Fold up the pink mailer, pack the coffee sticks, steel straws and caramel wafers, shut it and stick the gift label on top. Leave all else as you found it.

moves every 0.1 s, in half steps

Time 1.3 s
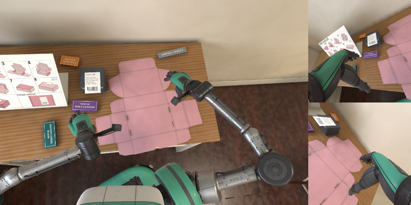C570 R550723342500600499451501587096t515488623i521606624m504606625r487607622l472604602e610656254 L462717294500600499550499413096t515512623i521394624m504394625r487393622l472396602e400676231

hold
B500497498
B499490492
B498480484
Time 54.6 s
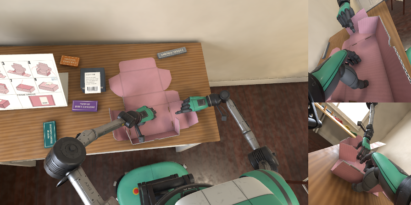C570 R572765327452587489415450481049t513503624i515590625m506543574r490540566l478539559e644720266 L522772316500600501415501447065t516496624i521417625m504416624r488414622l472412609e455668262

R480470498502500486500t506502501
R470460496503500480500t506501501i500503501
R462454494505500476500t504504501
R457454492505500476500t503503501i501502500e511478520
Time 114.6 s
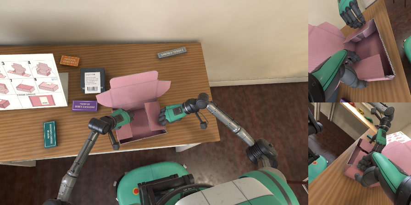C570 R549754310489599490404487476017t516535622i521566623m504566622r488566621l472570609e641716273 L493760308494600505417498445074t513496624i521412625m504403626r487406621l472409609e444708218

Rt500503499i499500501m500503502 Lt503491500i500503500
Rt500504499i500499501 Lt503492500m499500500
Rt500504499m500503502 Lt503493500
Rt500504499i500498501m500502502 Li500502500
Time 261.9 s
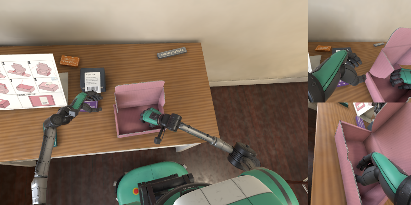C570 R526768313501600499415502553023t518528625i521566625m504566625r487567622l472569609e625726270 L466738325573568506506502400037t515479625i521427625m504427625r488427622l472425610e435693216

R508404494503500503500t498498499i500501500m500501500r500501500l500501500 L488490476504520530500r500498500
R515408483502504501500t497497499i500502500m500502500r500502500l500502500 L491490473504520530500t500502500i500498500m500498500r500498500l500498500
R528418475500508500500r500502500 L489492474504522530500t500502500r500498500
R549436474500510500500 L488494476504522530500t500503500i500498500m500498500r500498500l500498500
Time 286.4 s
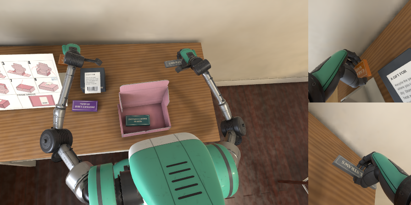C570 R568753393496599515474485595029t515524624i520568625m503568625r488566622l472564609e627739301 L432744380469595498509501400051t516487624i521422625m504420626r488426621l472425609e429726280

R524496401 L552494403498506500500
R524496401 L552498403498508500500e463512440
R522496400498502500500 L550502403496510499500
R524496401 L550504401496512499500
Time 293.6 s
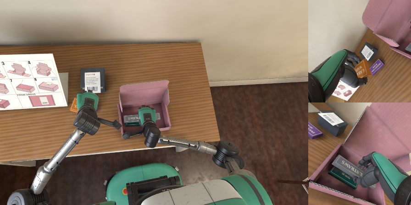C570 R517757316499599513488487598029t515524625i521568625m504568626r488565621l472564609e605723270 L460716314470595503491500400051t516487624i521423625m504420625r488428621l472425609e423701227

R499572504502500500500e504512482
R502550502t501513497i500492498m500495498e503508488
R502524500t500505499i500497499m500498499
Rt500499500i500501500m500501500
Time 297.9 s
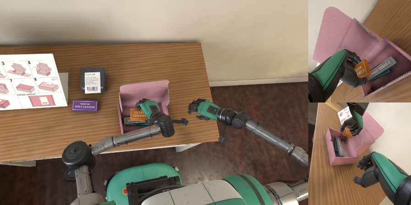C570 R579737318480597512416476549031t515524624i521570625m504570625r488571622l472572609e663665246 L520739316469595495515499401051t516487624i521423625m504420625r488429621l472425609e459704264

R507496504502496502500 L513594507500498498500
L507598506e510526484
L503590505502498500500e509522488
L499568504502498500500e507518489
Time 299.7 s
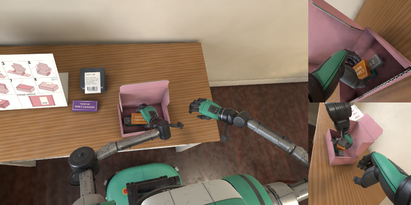C570 R579737318479597512416476549031t515524624i521570625m504570625r488571622l472572609e663665245 L521763317469595495517500401067t515494624i521413625m504412625r487411621l473413609e462711259

R490504498502488509500t500501500r500499500 L499456496r500503500l499499500
R482508496502476519500t500502500i500499500m500498500r500498500l501499500 L495414493500502498500t500493500i500504500m500502500r500504500l499500500
R480510497503470523500t501506499i500498500m500499500 L491396488500504492500t500498500i500502500r500502500l500501500
R480510499505470524500t500502500m500498500r500498500l500498500 L485396484501504486500t500496500i500502500r500504500l500503500e460472503
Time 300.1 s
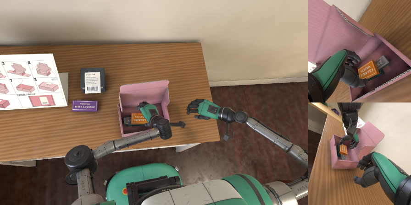C570 R576739317467594510413466536028t515526624i521569625m504569625r488569622l473572609e663669247 L520749316472596496516500401061t515490625i521415625m504413626r487415621l472414609e459708260

R478510497505470524500t500504499 L481396483502504482500t501484498i500509499m500506499e457472498
R478510497505470524500t500509498i500496499m500497499r500498500l500498500 L477398482503504480500t500496500i500505500m500505500r500505500l500503500e458476494
R478510499505470524500t500501500i500499500m500500501 L477402484502504482500m500505500e464478496
R478512499505470524500t500505499i500497499m500499499r500498500l500498500 L480404489502504484500t500495500i500504500r500504500l500504500e471476500
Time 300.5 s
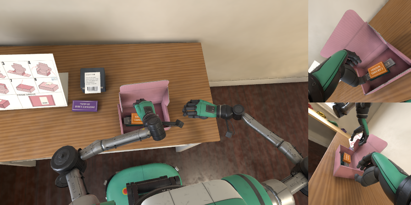C570 R571741317449586504415449515019t515533623i521566625m504567625r488567622l472570609e660680251 L517728312485599498513500401049t515484624i521421625m504419625r488419621l472417609e450703260

R478510499505470524500t500495502i500500501m500499501 L481406496501502486500t501483497i500509499m500504499r500503500
R478512499503470523500t500501500i500499500m500499500l500498500 L480410499501502488500t500497500i500504500m500504500r500504500l500504500
R478512499503472523500t501508498i500496499m500497499r500499500e459574519 L481414504500502490500m500505500r500504500l500503500e480454514
R474516498503474521500t500501500i500499500m500499500e451578515 L482416508500502492500t499502501i500500501m500500501r500505500l500505500e473432518
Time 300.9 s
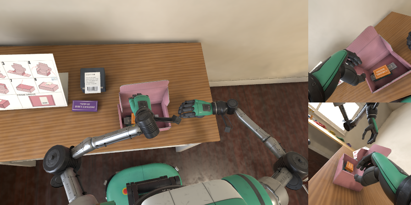C570 R565743316435575493425434495018t515533623i521564625m504566625r488566622l472568609e653694256 L513708312495600500511500401038t516478624i521426625m504423625r488424621l472422609e445696261

R458536494503482513500t500496501m500499500e446578510 L483424519499500494500t500487498i500507499m500502500e474424517
R446550492501490506500i500502501 L483436531499498494500t500498500i500503500m500504500r500504500l500504500e478430514
R461546493500496502500 L484452552501496496500t500496499i500504499m500504499r500502500e495450513
R484534498 L488470571501492496500t501493498i500505499m500506499r500502500l500502500e512470517
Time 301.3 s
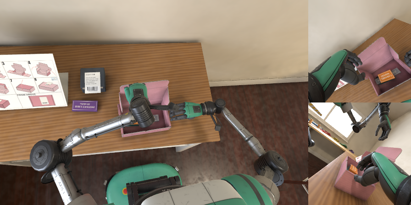C570 R556751315430571487430429488021t515529624i521565625m504565625r488565622l472567609e643708259 L509695319499600500512500401029t515473624i521430625m504427625r488428621l472426609e442682264

R496528499 L492482588500490498500t500503501i500500501m500503500
R498526500500500500500 L493494591500490500500t500499500i500500501m500501500
R500516500 L496498561502494500500t499508502i500497501m500500501
hold
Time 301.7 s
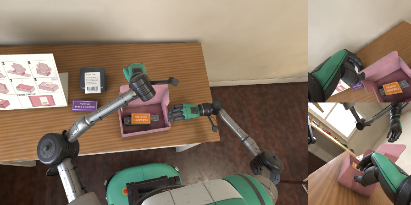C570 R556756315430571488430429488021t515529624i521565625m504565625r488565622l472567609e640710259 L508692336500600499518499402026t515472624i521431626m504429625r488429621l472427609e447678269

hold
hold
hold
hold
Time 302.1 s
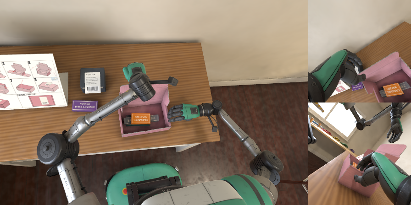C570 R556756314430571488430429488021t515529624i521565625m504565625r488565622l472567609e640710259 L508692336500600500519500402031t515476624i521430626m504430626r488429621l472427609e447678269

R500506502
R498510500
R498512500
R500516498
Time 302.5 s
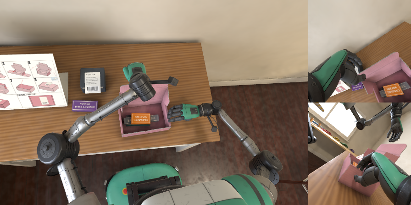C570 R556758315430570488431429488022t515529624i521566625m504566625r488565622l472567609e640711259 L508692336500600500519500402031t515476624i521430626m504430626r488429621l472427609e447678269

R500520500
R500522500m500497500
R498520498i500496500
Ri500494499m500494500
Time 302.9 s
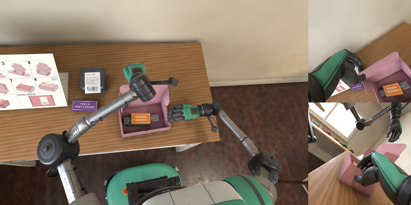C570 R556758315429569488432428487025t515529624i521569626m504569626r488567622l472567609e639711259 L508692336500600500519500402031t515476624i521430626m504430626r488429621l472427609e447679269

Ri500493499m500493499
Ri500492499r500498499
R497520497i500492499m500492499 L499504504t500499500i500501500m500502500r500502500l500502500
R497524497i500491498r499498499 L499522506
R498528498i500490498m500491498 L498540508498498500500t500497500i500503500m500503500r500502500l500503500
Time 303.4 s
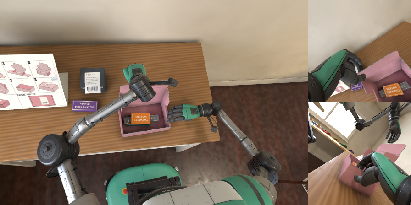C570 R556758315429569488432428487025t515529624i521568626m504568626r487566621l472567609e639712259 L508695336500600500519500402029t515475624i521431626m504431626r488431621l472429609e447679269

R498530500 L499542506t500495499m500501499r500502500
R498532500i500489498m501490498r500498500 L499536504t501488498i500506499m500503499r500504500l500504500
R498534498 L499530504t500498500i500502500m500501500
Ri500488497m501489497 L499528506t501490497i500506498m500504499r500502500
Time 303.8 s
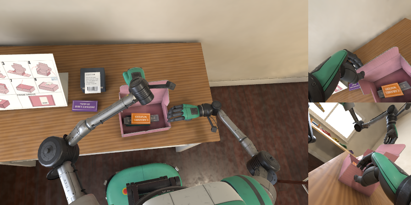C570 R556758315428568488433427487025t515529624i522569626m504568626r487566622l472567609e638712259 L508702336500600500519500402018t515468624i521436625m504434625r488435621l472433609e447683267

Ri499487497m500488497 L499520506t500504501i500499500m500501500
Ri499486497r501497500 Lt500497500i500502500
Ri499486497m500487497 Lt501492498i500505499m500502500
Ri499485496m500487496 Lt500502501i500500501m500501501r500502500l500503500
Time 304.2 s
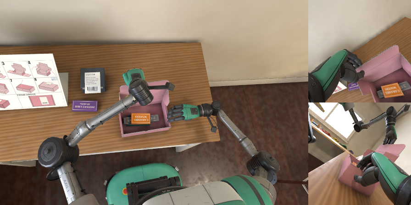C570 R556758315428568488433427487024t515529624i521568626m504568626r487566622l472567609e638712259 L508704336500600500519500402009t516462622i521440624m504436625r488435621l472433609e446684267

Rm500486496 Lt499500502i500503501m500504501r500505500l500505500
Ri499484496 Lt499502502m500504500l500505500
Rm500486496 Lt500497501i500505500m500505500r500505500l501506500
Ri499484496m500486496 Lt500494500i500506500m500505500r500505500l501506500
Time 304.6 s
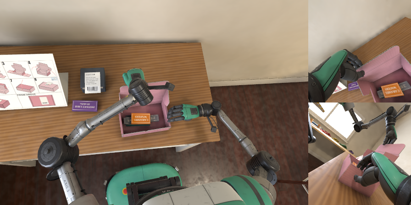C570 R555758315428568488433427487024t515529624i521567626m504567626r488565622l472567609e638712259 L508704336500600500520500402008t515464625i521442626m504441625r488440621l472440609e446684267

Rm500485496 Li500506500m500505500r500505500l500506500
Ri500483496 Lt500494500i500506500m500505500r500505500l500505500
Ri500483495m501485495r500498499 Li500503500m500505500r500505500l500504500
Lt500498499i500502499m500505500r500505500
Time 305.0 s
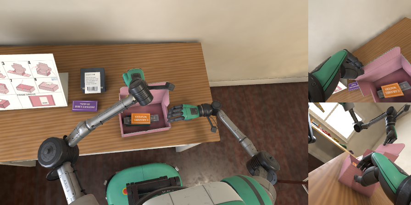C570 R555758315428568488433427487023t515529624i521566626m503566626r488564621l472567609e638712259 L508704336500600500519500402000t515461626i521446627m504446626r487446622l472446609e446684267

Ri499483495m501485495 Lt501484494i499510496m500503498l500505500
Rm501485495 L501504504500500500500t503470486i498516493m500505496r500504498
Lt505460477i498521490m500508494r501505498
Rr500499500 L501502506t506461478r501506497l501502499
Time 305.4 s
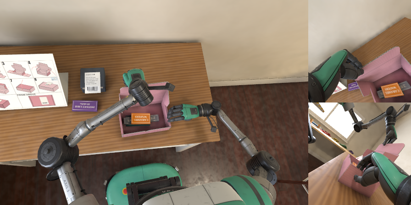C570 R555758315428568488433427487022t515529624i521566625m504565625r488564621l472567609e638712259 L508704336500600500519500402000t514459624i520447626m504447625r487447622l472449610e446684267

Ri500483495r500500501 Lt506462479l501502499
Lm501508496
Ri499483495r500501500
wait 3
L501502506
Rm501485495 L502504509
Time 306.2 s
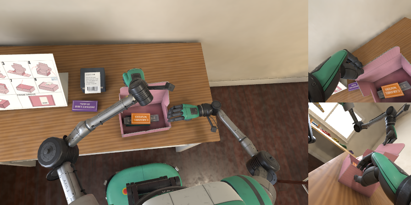C570 R555758315428568488433427487022t515529624i521565625m504565625r488565621l472567609e638712259 L508704336500600500519500402000t515459625i521448626m504447625r487447622l472450609e446684267

hold
Ri499482495 L502504509
hold
hold
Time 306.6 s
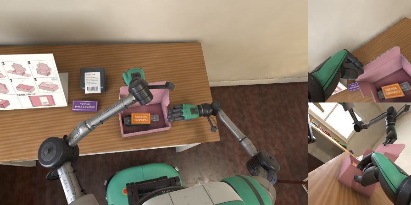C570 R555758315428568488433427487021t515529624i520565625m505565625r488565621l472567609e638712259 L508704337500600500519500402000t515459625i521448626m504447625r487447622l472450609e447684267

Ri500483495 L506506481510500502500
L512510458522500503500
L514514448528498504500e469514474
Rm500486495 L514516450528498504500
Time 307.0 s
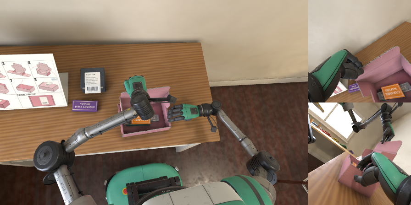C570 R555758315428568488433427487021t515529624i521565625m505565625r488565621l472567609e638712259 L509704329497599514519514403000t515459625i521448626m504447625r487447622l472450609e442686263

L512518456527498506500
L511520461527498506500
L507522469530498505500
L506524475532500505500
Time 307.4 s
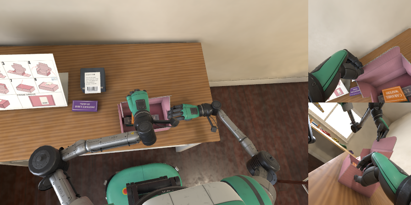C570 R555758315428568488433427487021t515529624i521565625m504564625r488565621l472567609e638712259 L511706321493593535518536408000t515459625i521448626m504447625r487447622l472450609e439690259

L506526483534500506500
L505528489534498506500
R500538498m500487496 L503532495534498506500
L502536498534498506500e497516487
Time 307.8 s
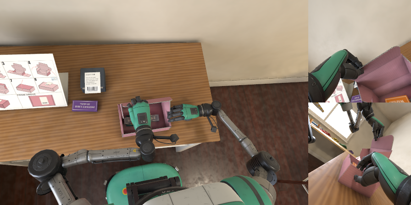C570 R555758315428568488433427487021t515529624i521564625m504564625r488565621l472567609e638712259 L512708317488580558515560421000t515459624i521448626m504447625r487447622l472449609e437693256

L502540502534500506500e499516487
L500542508534500504500e501520488
L500544510532500503500
Rm500488496 L500540510532500505500
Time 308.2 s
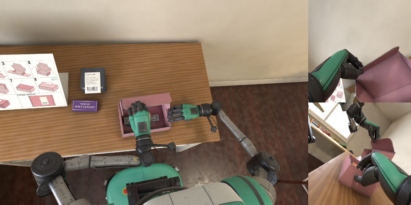C570 R555758315428568488433427487021t515529624i521564625m504564625r488565621l472567609e638712259 L512713317485562577512579439000t515459625i521447626m504447625r487447622l472451609e437697254

Ri499484496 L499540514534500506500
L498542516534498506500
L497544520532498505500e519520504
L497542522529500507500t504471486i499517493m501507497r501504499
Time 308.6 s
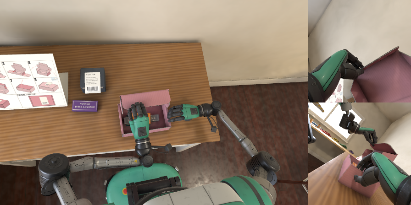C570 R555758315428568488433427487021t515529624i521565626m503565625r488565621l472567609e638712259 L512718319482538590508592462000t515459625i521447626m504446625r487447622l472451609e441701253

Rm501488496 L498532518518502504500t501489497i500506498m500503499r500501500
Lt500501500i499500500m499500500r500499500l500499500
Ri500484495 L503512507496500499500i497499500m499499500l500498500
Lt500501499i499499499m500498500r500498500l500497500
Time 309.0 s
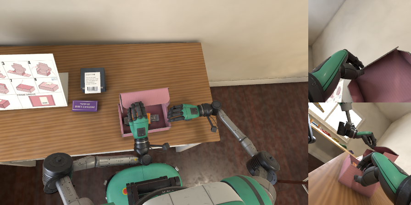C570 R555758315428568488433427487021t515529624i521565626m504565625r488565621l472567609e638712259 L511721320482530594506595471002t515462625i521444627m503444625r487446622l472450609e442703254

Rm501489496 Lt500501499i499499499m501498499r500498500l500497500
Lt500505499i500495499m501495500r500495500l500493500
Lt500510500i500490499m500489500r500493499l500485500
Li500490498m500488500r500492499
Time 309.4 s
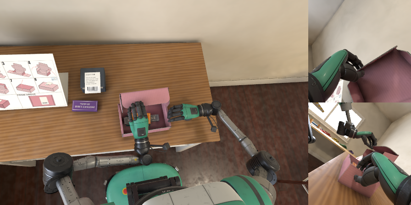C570 R555758315428568488433427487021t515529624i522565625m504565625r488565621l472567609e638712259 L511722320482531593506595470013t515466624i521438626m504438625r487440622l472442609e442703254

Rm500489496 Lt500505500i500492499m500489500r501491499
Li500496499m500498500r501493499l500496500
Li500501500m500504500
Lm500506500
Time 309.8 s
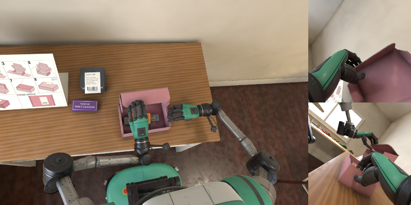C570 R555758315428568488433427487021t515529624i522565625m504565625r488565621l472567609e638712259 L511722320482531593506595470026t515471624i521430624m504430625r488430621l472433609e442703254

Li500505501m500506500r500503501
Ri498485495 Lm500506500r500504501
Li500504500r500504501
Li500504500m500505499
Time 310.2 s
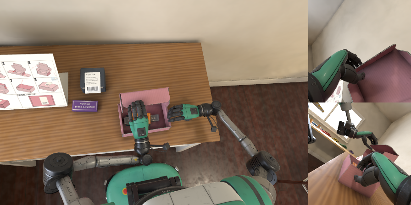C570 R555758315428568488433427487021t515529624i520565625m504565625r488565621l472567609e638712259 L511722320482531593506595470022t515471624i521434626m504434626r488433622l472433609e442703254

Rm500489497
Li500503500
hold
hold
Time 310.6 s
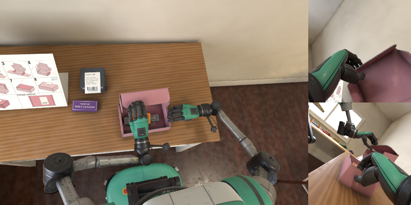C570 R555758315428568488433427487021t515529624i520565625m503565625r488565621l472567609e638712259 L512721320482531593506595470020t515471624i521436626m504436626r488434622l472433609e442703254

L500488498484500496500t500502500i500499499m500500499r500498500l500498500
Ri501484496m501489497 L503470488471500493500i500498499m500499499
L504458482464500494500t500504500i500495499m500496499r500496500l500496500
L504458481464500494500t500502500i500496500r500498500l500498500e485478503
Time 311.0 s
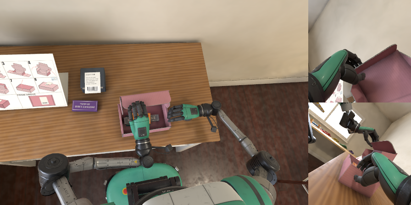C570 R555758315428568488433427487022t515529624i521566625m504565625r488565621l472567609e638712259 L512717317483547587509588454025t515473624i521434625m504434625r488432622l472430609e439701253

Rm501489497 L506460483465500492500t500505500i500495501m501494500r500496500l500495500e490478508
L507460489465500492500t500503500l500497500
L509462504464500494500t500505500i500496500m500495500r500496500l500495500
Ri499483495 L514462520466500494500t500503500i500498500m500498501l500498500
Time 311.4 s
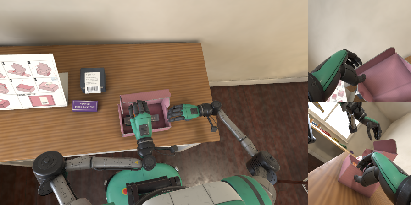C570 R555758315428568488433427487022t515529624i521566625m504565625r488565621l472567609e638712259 L514709313486568572514573433034t515478624i521429626m505428625r488428622l472426609e438697255

L517464535466500494500t500504500i500497500m499497501r500497500l500497500
L520466546464500494500i500497500r500497500l500498500
Rm500489496 L522466556464500494500t500503500i500497500m500497500r500497500l500497500e534476541
L523466563465500492500
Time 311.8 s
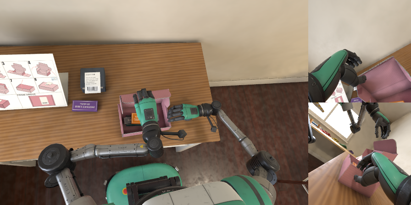C570 R555758315428568488433427487022t515529624i521566625m504565625r488565621l472567609e638712259 L518701321489585552516553417041t515481624i521425625m504425626r488424622l472423609e445693262

Ri499482495 L524468565465500492500t500502500i500498500m500498500r500498500l500497500
L524472563465502492500t500502500i500498500m500498500r500498500
L521484562467502492500t501502500i500498500
L512502562467500492500
